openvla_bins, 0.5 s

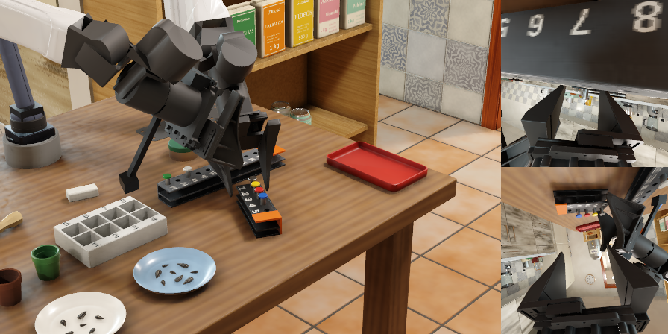R -42 -19 1215, 71 27 65, -56 -36 75, 75. L -4 31 1350, 24 89 -39, 96 -15 23, 58. Camera 1476, -2 -89 -45

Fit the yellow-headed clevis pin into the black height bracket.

128 128 128 128 128 128 253 130 74 105 115 129 122 254
